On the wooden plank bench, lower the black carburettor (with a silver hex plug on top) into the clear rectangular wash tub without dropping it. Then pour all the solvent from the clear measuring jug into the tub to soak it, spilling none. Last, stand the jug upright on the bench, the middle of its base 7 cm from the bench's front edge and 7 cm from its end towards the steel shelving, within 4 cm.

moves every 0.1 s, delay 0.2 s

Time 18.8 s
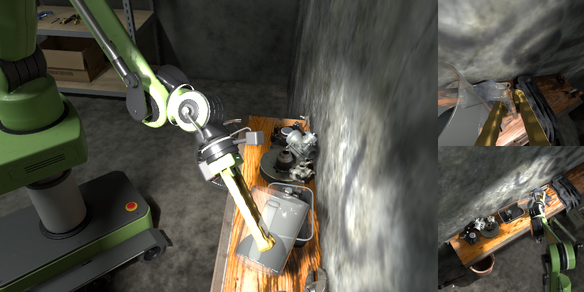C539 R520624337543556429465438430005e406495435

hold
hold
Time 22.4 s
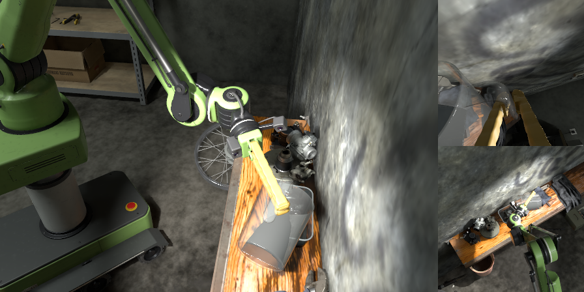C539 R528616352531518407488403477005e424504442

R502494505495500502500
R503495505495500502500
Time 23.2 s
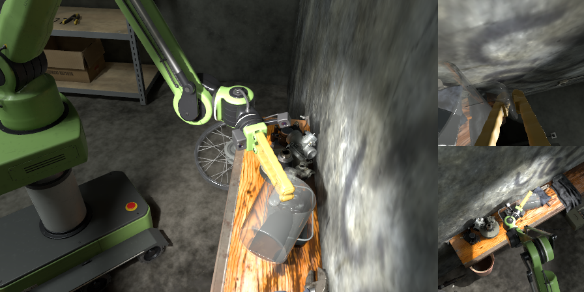C539 R530612357530507405495401491005e428506445

R507492514490500505500
R507493515490500505500
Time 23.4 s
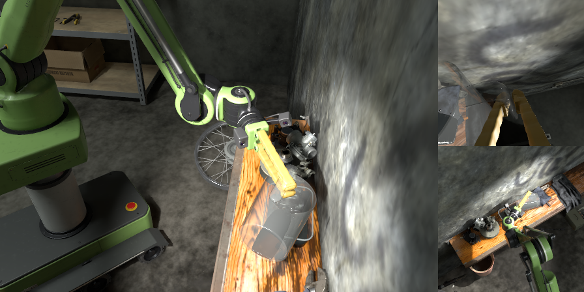C539 R531611359530504405497400495005e429507445

R507493515490500505500
R508493516489500505500
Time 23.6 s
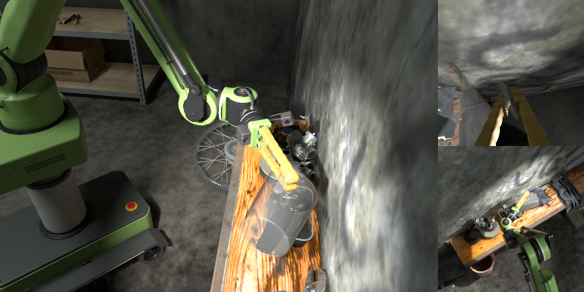C539 R533609362530498405501400502005e431508447

R508495515489500505500
R508496515489500505500
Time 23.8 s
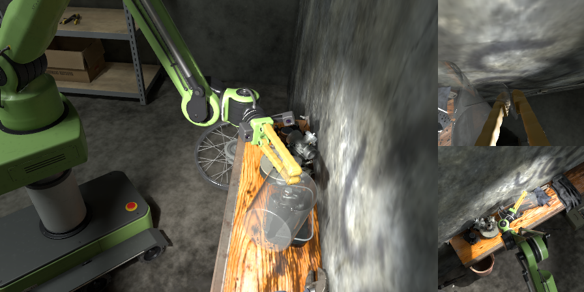C539 R534608365530493405505401509005e434510448

R508496515490500505500
R506497512492500504500
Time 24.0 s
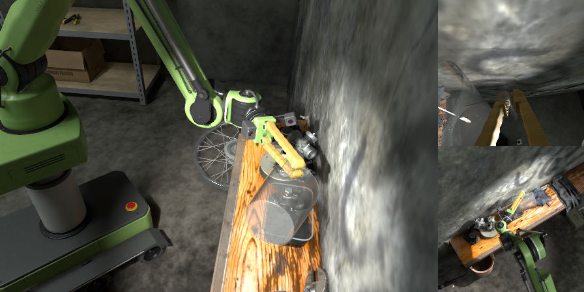C539 R536607369530486406509402517005e436513449

R503498508495500503500
R502499503497499502500
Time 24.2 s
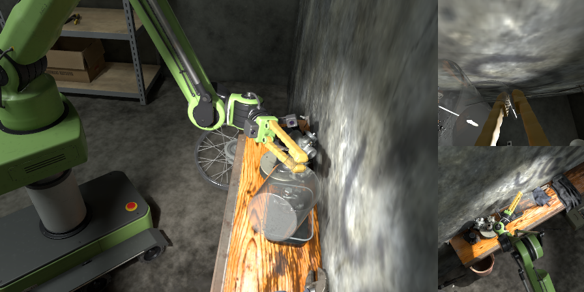C539 R538606373531479407513404526004e440516450

hold
hold
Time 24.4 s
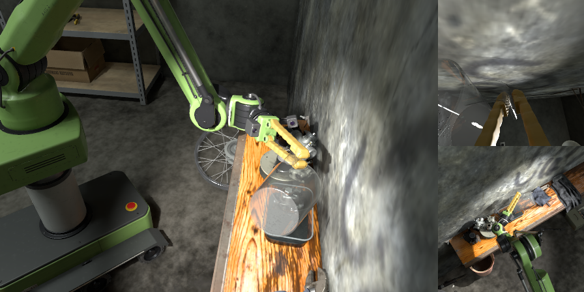C539 R539606374531477408515405528004e441516450

hold
hold
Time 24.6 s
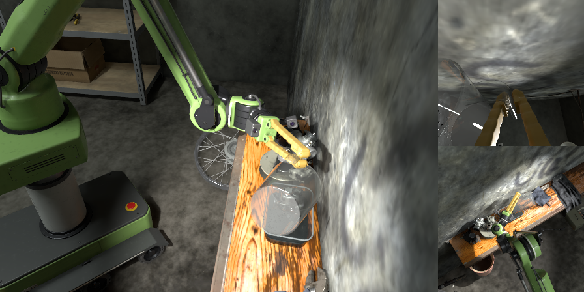C539 R539606374532477408515406529004e441517450

hold
R499498500
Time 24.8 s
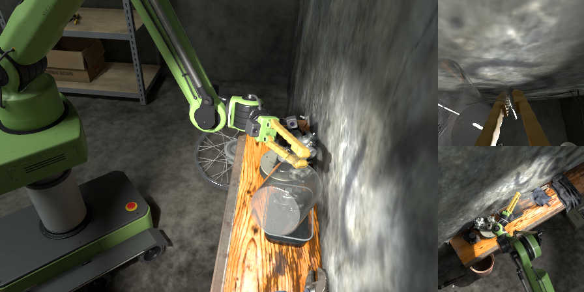C539 R539606374532477408515406529004e441517450

hold
R499498499
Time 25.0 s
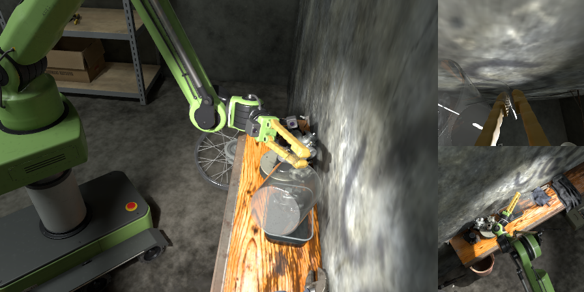C539 R539606374532477408515406529004e441516450

hold
hold
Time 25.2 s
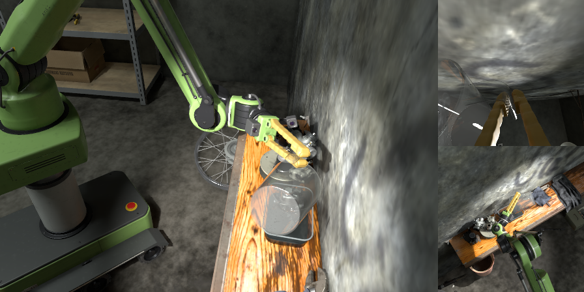C539 R539606374532477408515406529004e441516450

hold
R497499496502500499500
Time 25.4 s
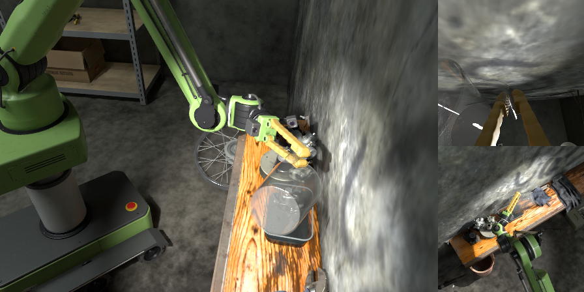C539 R539606374532477408515406529004e441516450

R495500491505500497500
R491500485510499495500
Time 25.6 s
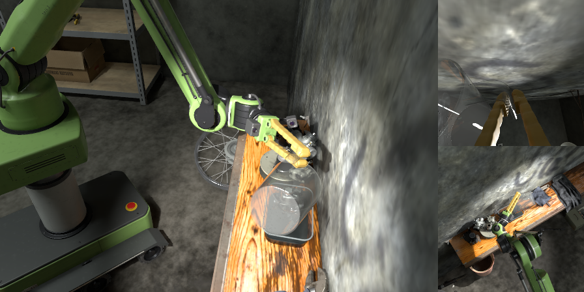C539 R539606374532477408515406529004e441516450

R488501480513499494500
R485500476516499493500
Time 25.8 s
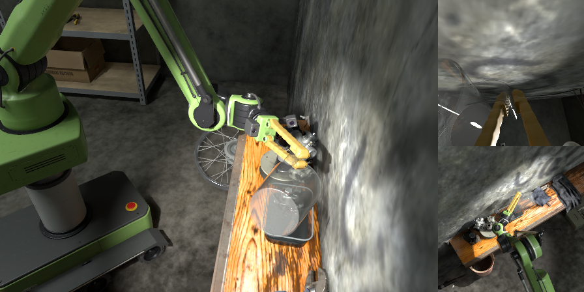C539 R538606373532479407513404526004e439515450

R485502474517498492500
R484501474518498492500
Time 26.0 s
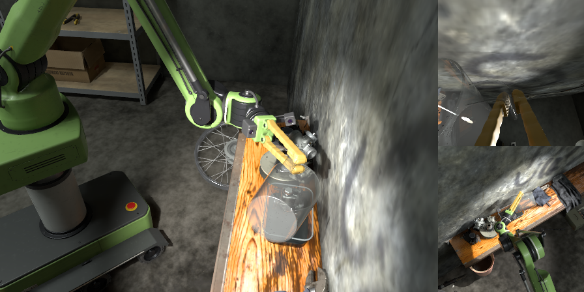C539 R536606369532486406509402517004e436512449

R485501475518498492500
R485501483518499492500
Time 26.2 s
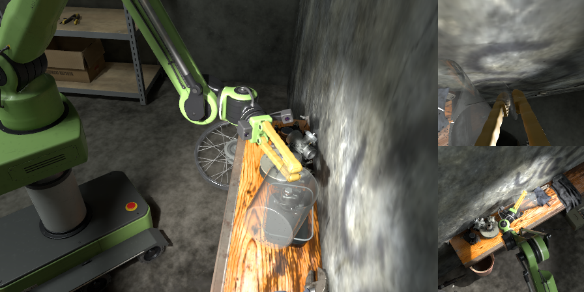C539 R532607362533499406501400502004e427505446

R486502492518498492500
R487502504517498492500
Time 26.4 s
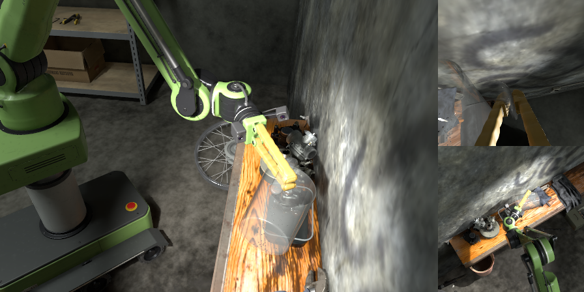C539 R530608358534507406497400492004e424503446

R488501514518498492500
R489502524518497493500
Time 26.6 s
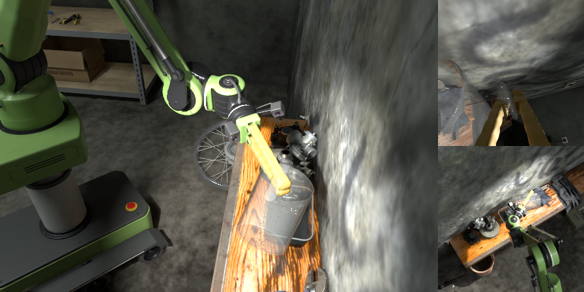C539 R527608356536517408491403479004e418499446

R490502530518497493500
R491502533518497493500
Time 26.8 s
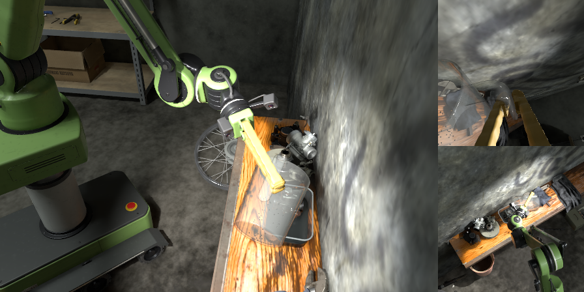C539 R525609359538526411485407466004e412495448

R491502535519497493500
R491502536519497493500
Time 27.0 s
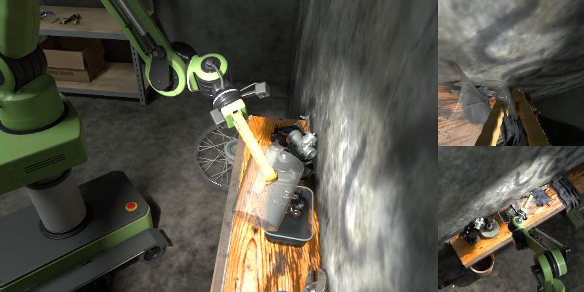C539 R523609365542535416482413454004e405491450

R492504538519497494500
R494506541519496494500
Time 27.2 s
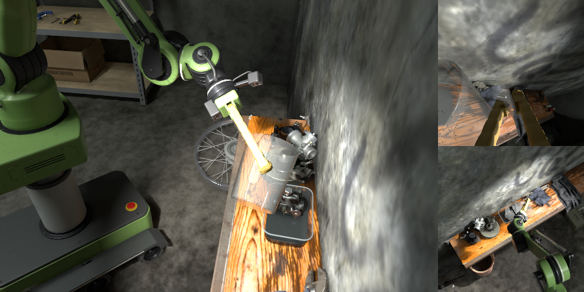C539 R521610373545544422478421443004e398487453

R497509544518496494500
R500513549518496494500
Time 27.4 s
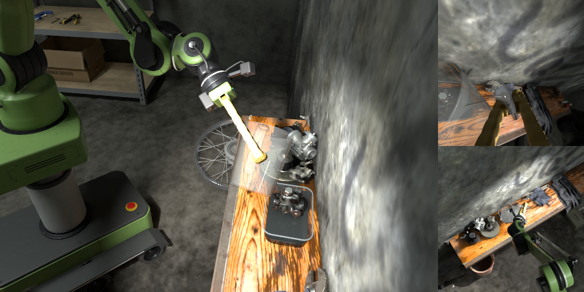C539 R520611381549552430476430432004e392485456

R502516554518496495500
R505518554517496496500
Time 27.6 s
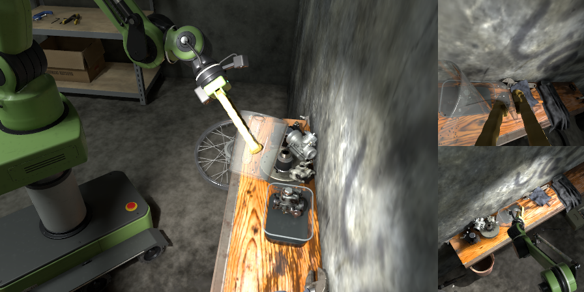C539 R519613390553558438475441423004e388483458

R508519554516496496500
R510521553515496496500
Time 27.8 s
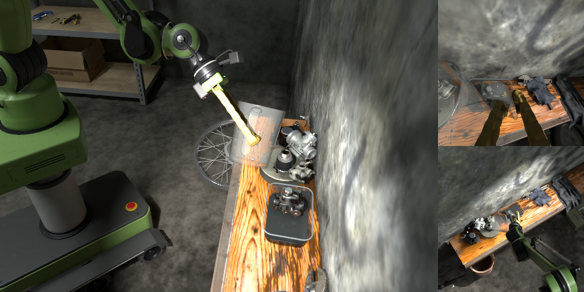C539 R519616401557563447475452416004e386482460

R510521554514496497500
R510521554514495498500
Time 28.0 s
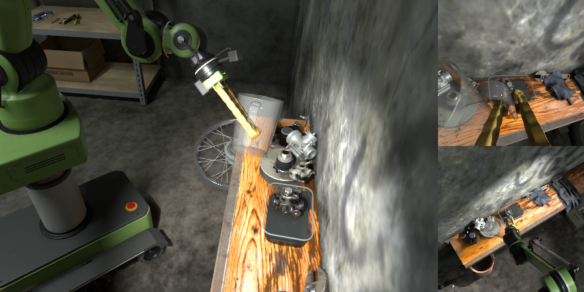C539 R521621413560566455475462411004e386482462

R510521554514495498500
R510521552514496497500
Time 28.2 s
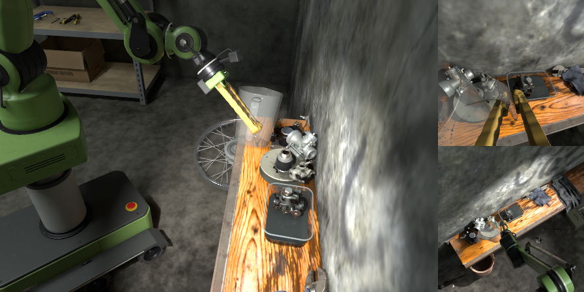C539 R523625424563568463476471407004e389483463

R510521553514496497500
R509521551514496498500
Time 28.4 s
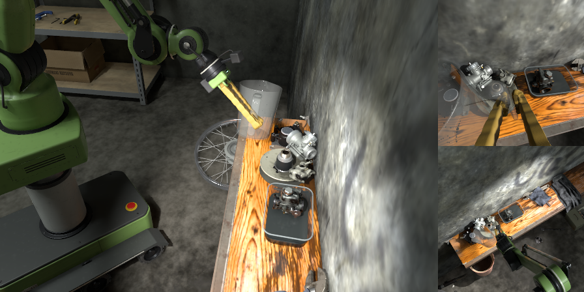C539 R526631438566571473479483404004e394485465

R509522547513496498500
R510524537510497498500
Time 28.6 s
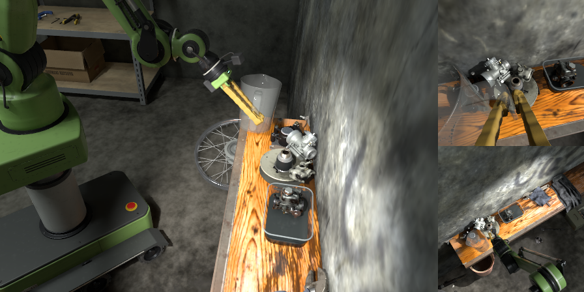C539 R528634446567571479481490402004e396486466

R509525525507497499500
R508527512505498500500
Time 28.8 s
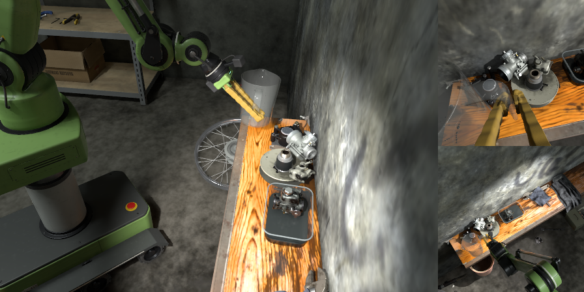C539 R529639457569571487483499402004e401488467

R506526503
R505522500501500500500
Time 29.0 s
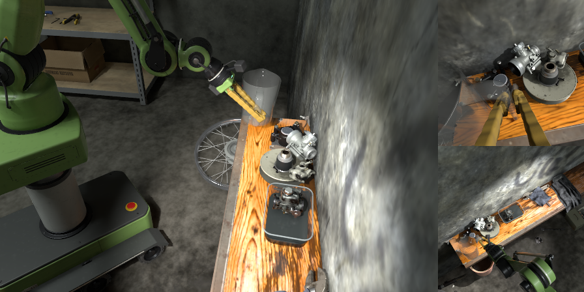C539 R532644462570571492484504401004e408491468

R502515499
R500510499
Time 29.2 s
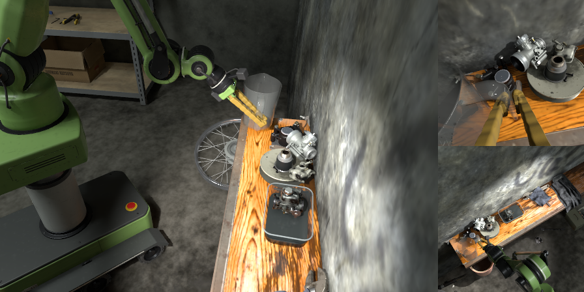C539 R533650463570571494485506401004e415494468

R500507499
hold
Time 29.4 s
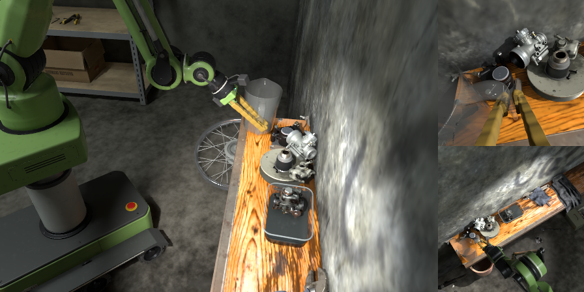C539 R534654463570571493485506401004e419497468

hold
hold
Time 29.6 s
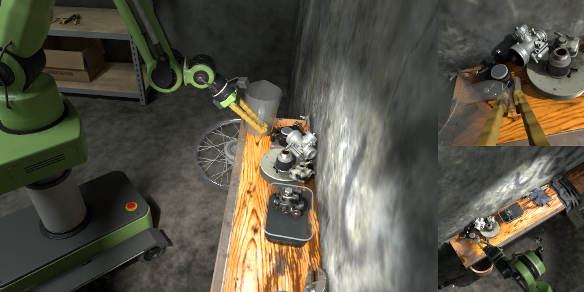C539 R534656463570571494485506401004e420498468

R499500499500500500526
hold
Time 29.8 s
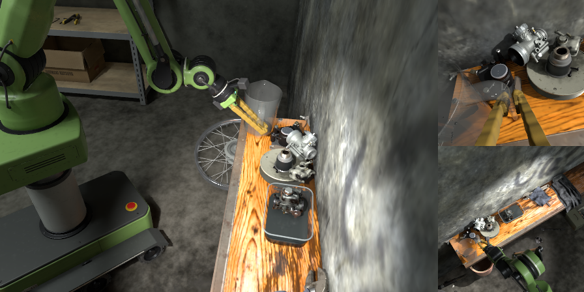C539 R534656463570571494485506401004e421498468

hold
hold
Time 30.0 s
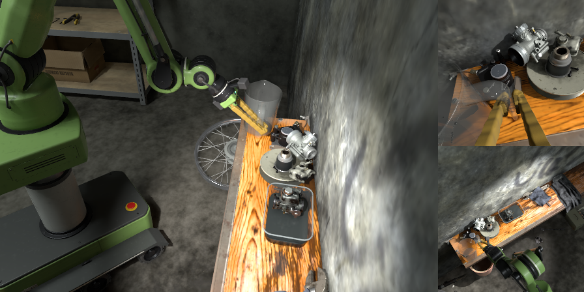C539 R534656463570571494485506401004e421498468

hold
hold
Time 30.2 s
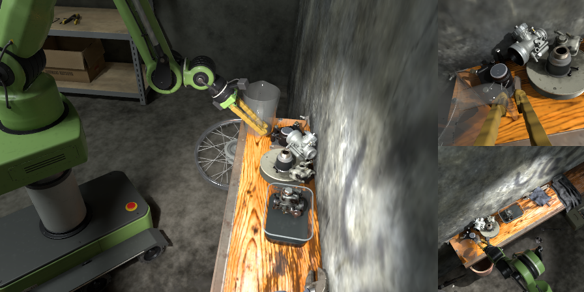C539 R534656463570571494485506401014e421498467

hold
hold
